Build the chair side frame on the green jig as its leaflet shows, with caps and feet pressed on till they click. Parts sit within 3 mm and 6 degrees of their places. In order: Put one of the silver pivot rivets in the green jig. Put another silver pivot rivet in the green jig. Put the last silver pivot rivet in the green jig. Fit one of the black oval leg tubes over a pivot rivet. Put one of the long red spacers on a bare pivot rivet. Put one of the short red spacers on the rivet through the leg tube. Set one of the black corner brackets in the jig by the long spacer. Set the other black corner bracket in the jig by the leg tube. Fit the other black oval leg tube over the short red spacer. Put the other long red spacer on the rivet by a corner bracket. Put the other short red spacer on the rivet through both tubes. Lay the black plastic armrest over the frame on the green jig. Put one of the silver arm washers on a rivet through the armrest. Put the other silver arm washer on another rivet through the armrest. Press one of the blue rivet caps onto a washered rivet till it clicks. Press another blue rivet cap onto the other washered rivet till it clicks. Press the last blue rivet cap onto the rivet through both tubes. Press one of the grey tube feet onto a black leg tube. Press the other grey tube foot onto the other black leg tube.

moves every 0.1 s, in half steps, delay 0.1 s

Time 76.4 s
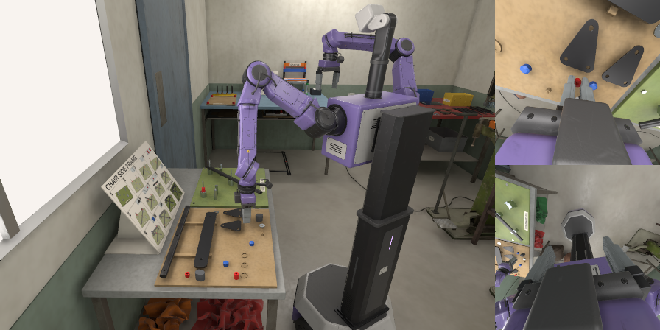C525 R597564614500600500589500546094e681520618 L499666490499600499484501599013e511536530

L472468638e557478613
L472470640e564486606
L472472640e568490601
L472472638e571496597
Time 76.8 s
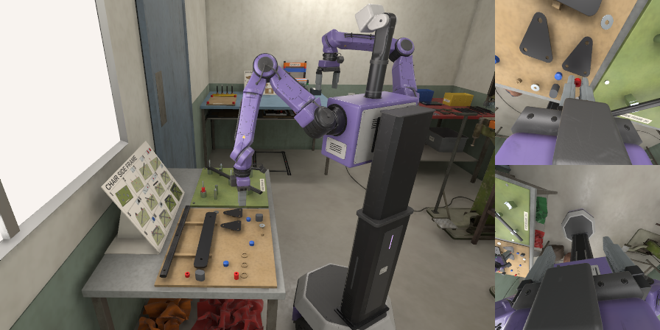C525 R597564615500600500589500546094e681520618 L494661512500600499484501599013e521533548

L472472640e572502590
L470472640e573506582
L470470640e571510572
L470470640e568512563
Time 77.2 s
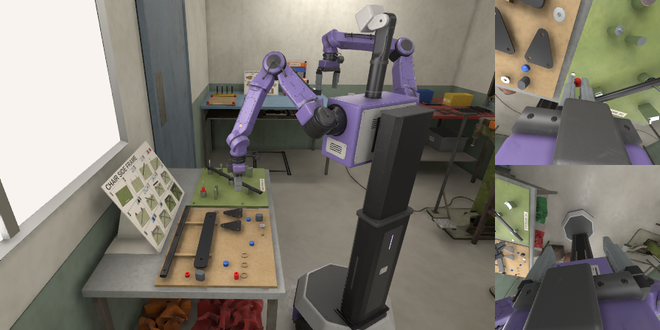C525 R597564615500600500589500546094e681520618 L489656533499600499484501599013e532533562

L472470638e561516554
L473474633e551518547
L474476627e540520538
L478482610e529520530
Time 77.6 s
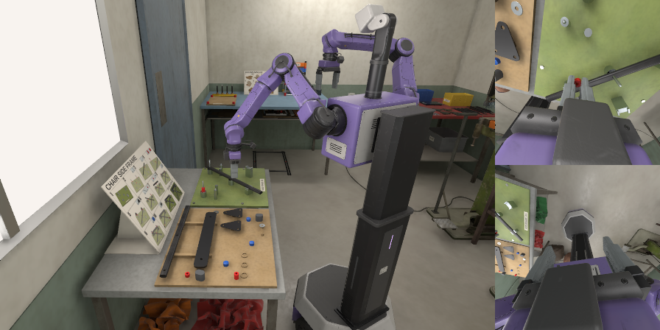C525 R597564615500600500589500546094e681520618 L485652555500600499484501599013e542536570

L481488592502500500500e520518523
L487494565
L490498544
L494502525
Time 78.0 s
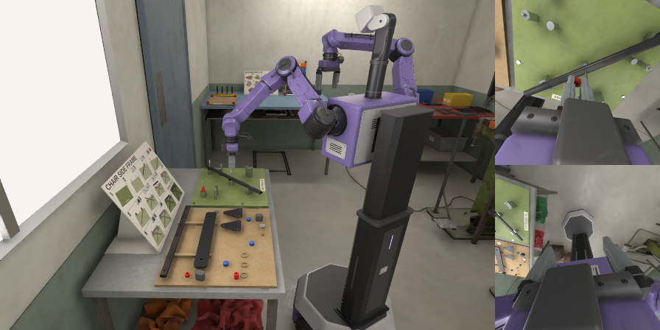C525 R597564615500600500589500546094e681520618 L482650569500600499484501599013e544539573

L496502513
hold
L498502502
hold
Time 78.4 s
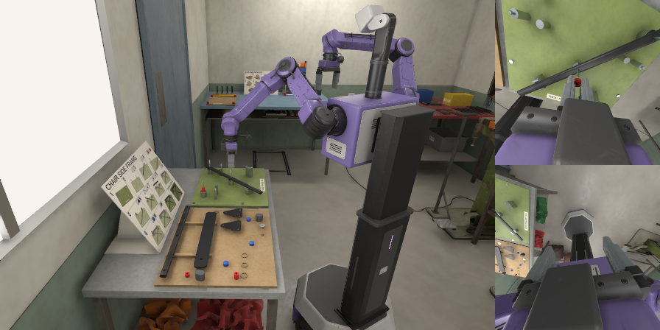C525 R597564615500600500589500546094e681520618 L481650572500600500484500599013e544539574

hold
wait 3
L502502500
L502506500
L502510500
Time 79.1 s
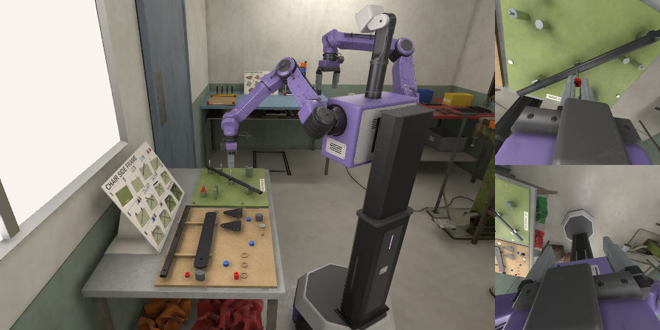C525 R597564614500600500589500546094e681520618 L481651572500600500484500599013e544539574

L502512500
L502514500
L502514500
L500516500
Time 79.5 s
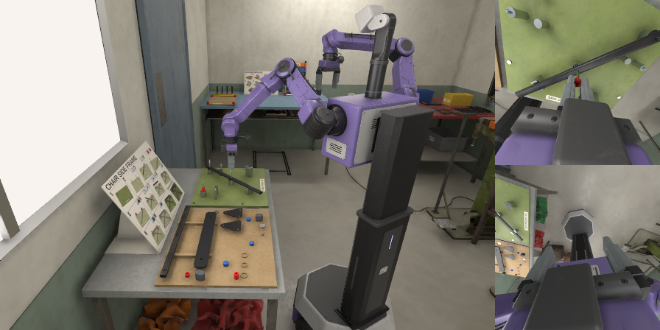C525 R597564615500600500589500546094e681520618 L482653572500600500484500599013e543540574

L500516502
L500516500
L500514500
L500514500
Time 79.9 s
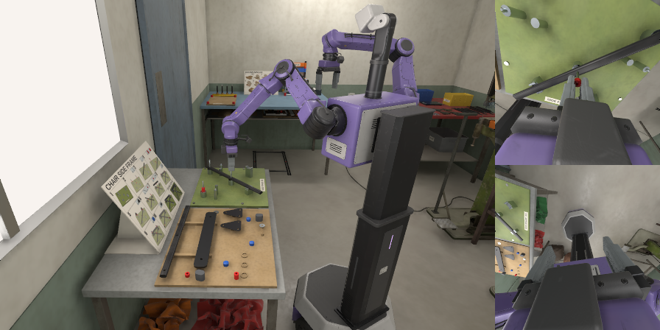C525 R597564615500600500589500546094e681520618 L482655572500600500484500599013e542542574

L500514500
L500514500
L500514500
L500516500
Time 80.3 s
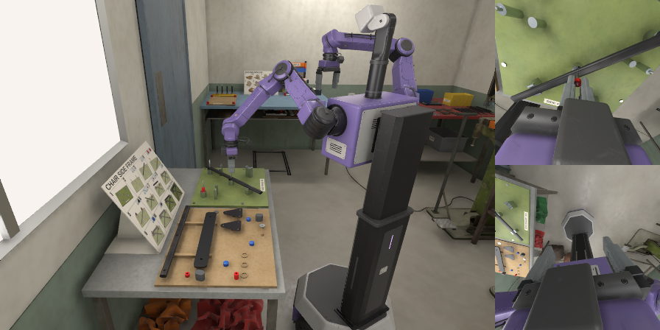C525 R597564614500600500589500546094e681520618 L482657572500600500484500599013e541543575

L500516500
L500516500
L500514500
L500514500
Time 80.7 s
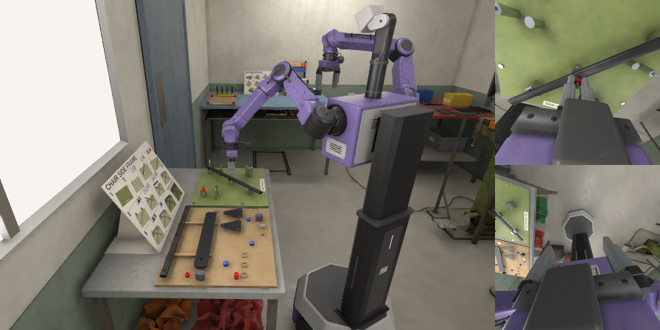C525 R597564615500600500589500546094e681520618 L482660572500600500484500599013e539544575

L502514500e497512507
L502514500
L500514500
L500514500
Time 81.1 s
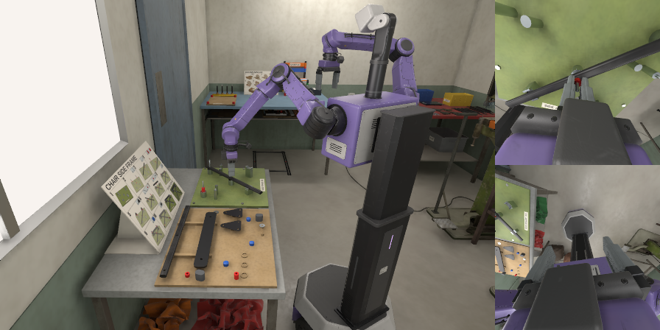C525 R597564614500600500589500546094e681520618 L482662572500600500484500599013e539546576

L500512500
hold
L500504500
hold
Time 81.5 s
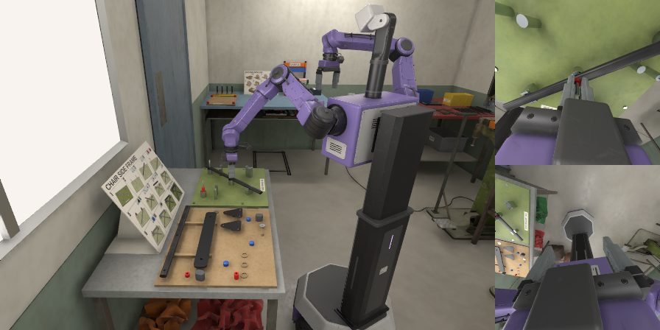C525 R597564614500600500589500546094e681520618 L482664572500600500484500599013e538547576

hold
L500502500500500500514
hold
hold
hold
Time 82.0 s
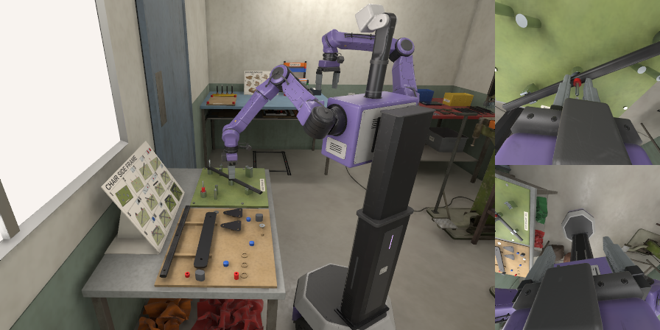C525 R597564615500600500589500546094e681520618 L482664572500600500484500599027e538547576

L500492500
L500478500
L500458500
L500438500
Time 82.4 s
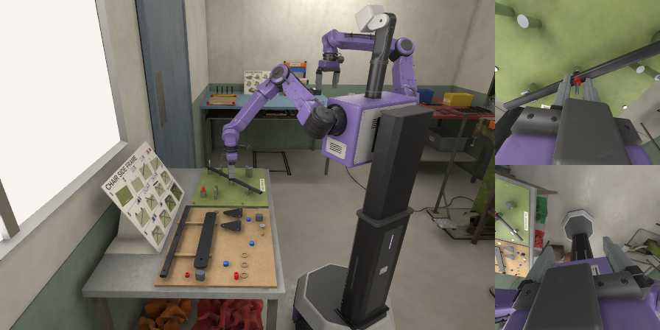C525 R597564615500600500589500546094e681520618 L482662572500600500484500599027e539545575

L502430488500490500500
L503432469500476500500e528462486
L504450447500462498540e516470485
L505474428500454498540e502480486
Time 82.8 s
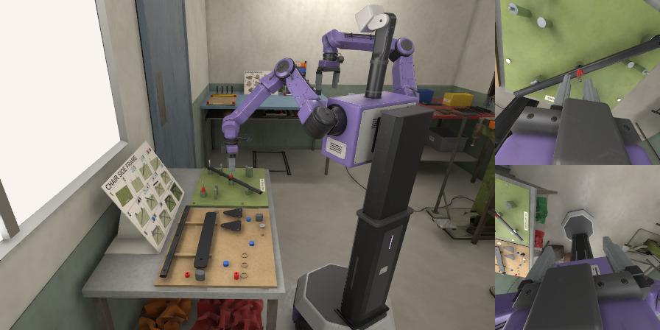C525 R598564615500600500589500546094e681520618 L482651568499600500475500597047e543539573

L504496419500452498540e485488484
L505510412500450500522e475494483
L505518412500450500500e469498482
L505520412500450500500e465500481
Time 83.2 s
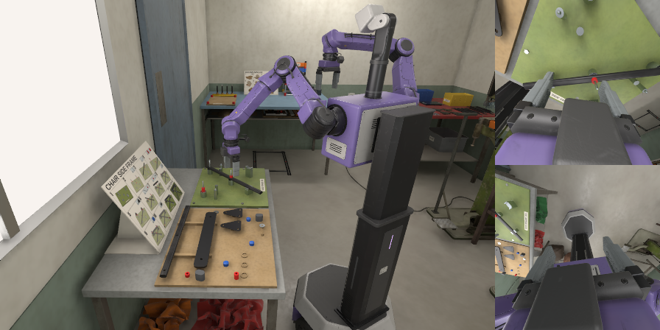C525 R597564614500600500589500546094e681520618 L483651555500600500450500586089e540537571

L507524412500450500500e461504480
L507524412500450500500
L507526412500450500500
L505524412498452500500
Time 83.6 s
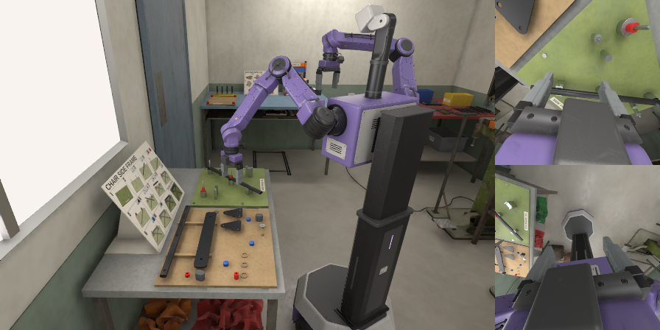C525 R597564615500600500589500546094e681520618 L484655541500600500428500570089e534538567

L505524412498452500500
L505524412498452500500
L507524414500450500500e451514467
L507526414500450500500
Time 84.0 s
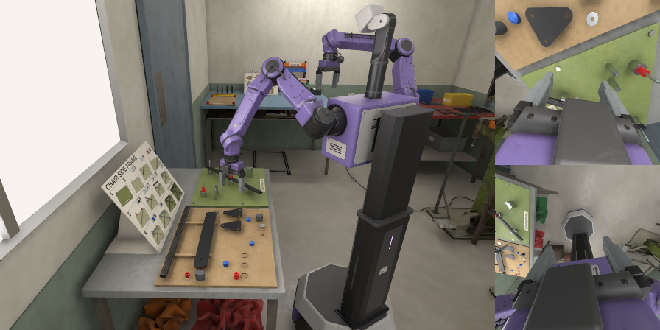C525 R597564615500600500589500546094e681520618 L484659528500600500412500548089e526539561

L507526414500450500500
L505526412500450500500
L506526416500452500500
L505526422500456500500
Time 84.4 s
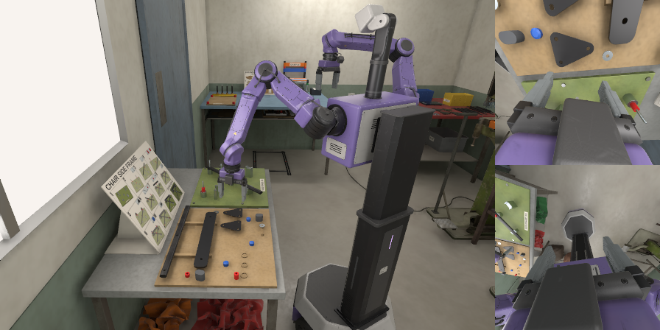C525 R597564615500600500589500546094e681520618 L485663514500600500403500523089e517542554

L505526437498462500500e460524465
L503522451498470500500e470522476
L502516469498480500500
L501510482500488500500
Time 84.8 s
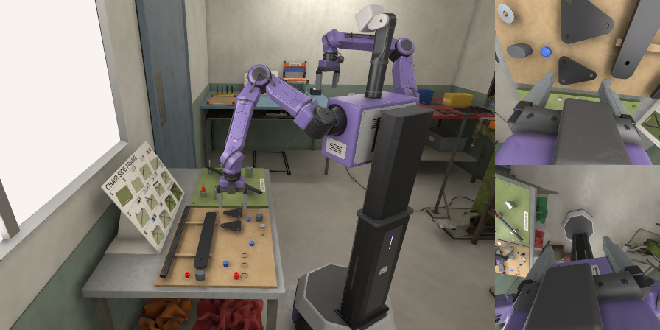C525 R597564614500600500589500546094e681520618 L486667505500600500400500504089e512545549

L501506492
hold
hold
hold
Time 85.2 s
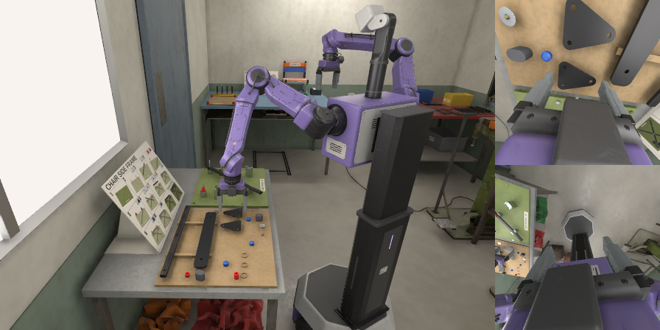C525 R597564615500600500589500546094e681520618 L486668504500600500400500502089e511546548

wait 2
L501510504
L501518506
L501526506
L501528504
L500522502
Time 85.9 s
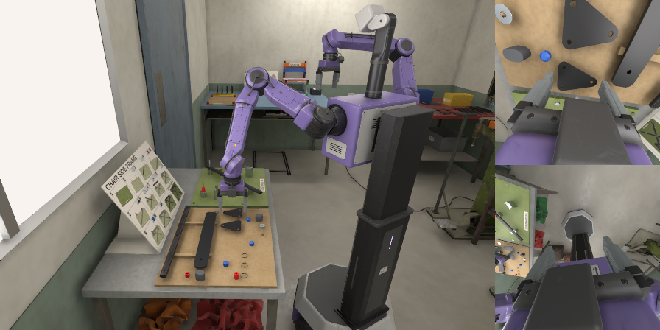C525 R597564614500600500589500546094e681520618 L486671505500600500400500502089e510547547

L500516502
hold
hold
L500500500
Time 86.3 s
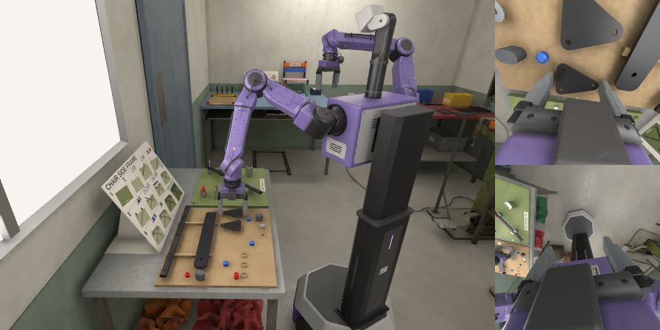C525 R597564614500600500589500546094e681520618 L486673505500600500400500502089e509549547

L500500500500498502460
L500500500500498502460
L500500500500500500460
L500500500498500500490
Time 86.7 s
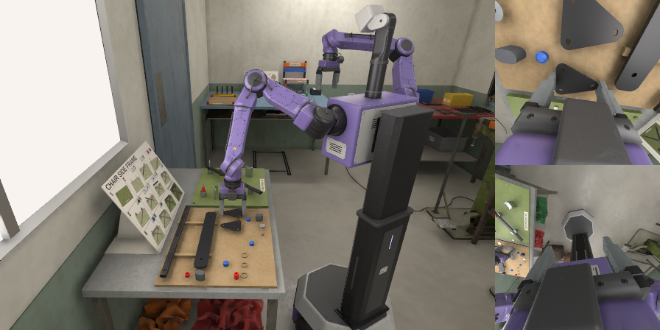C525 R597564614500600500589500546094e681520618 L486673505500600500400500501077e509548546

L500498500498500500490
L498486502500500500490
L495474507
L480456527e529480532
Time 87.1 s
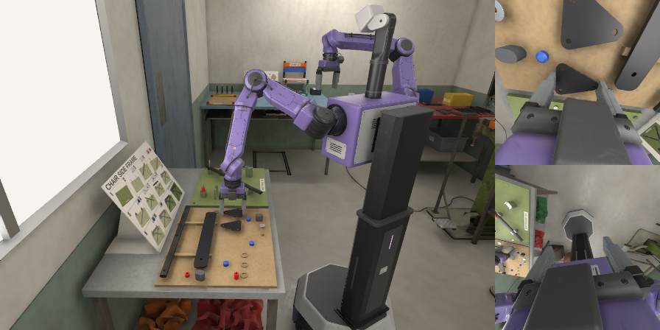C525 R597564614500600500589500546094e681520618 L486672506500600500400500501077e509547547

L463446550e542480550
L444440575e550484561
L433438591e550488561
L426440600e547492556
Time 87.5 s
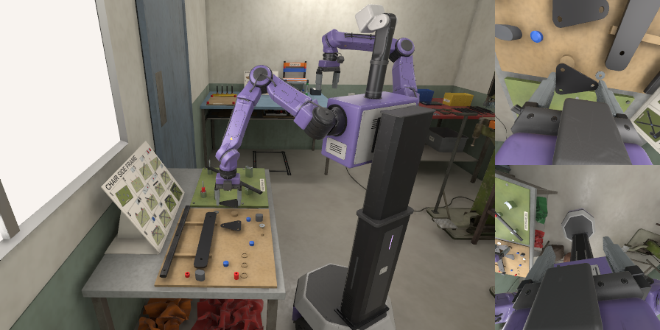C525 R597564614500600500589500546094e681520618 L479663515500600500400500501077e516545556

L422442603e542498548
L424446602500500500500
L428450598
L438460586
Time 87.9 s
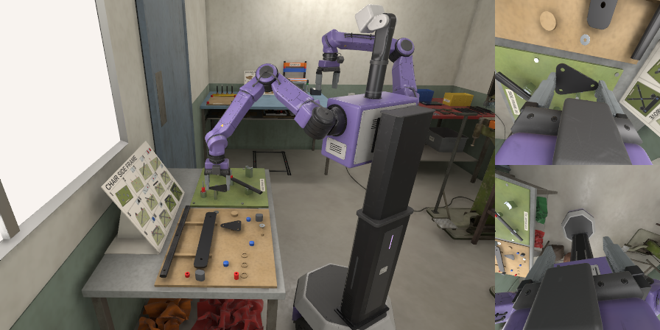C525 R597564614500600500589500546094e681520618 L466654531500600500400500501077e522545563

L448472570
L461488550
L473498534
L485506520
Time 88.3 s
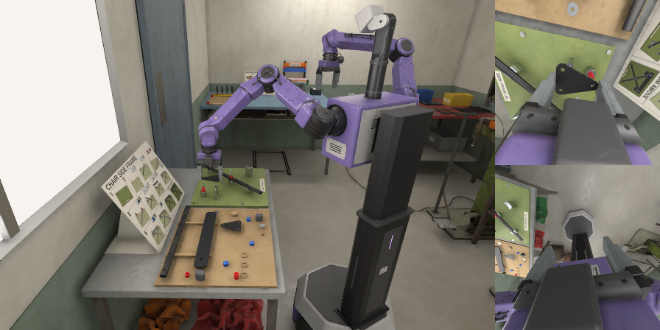C525 R597564615500600500589500546094e681520618 L459651541500600500400500501077e523546564

hold
L497504505
hold
hold
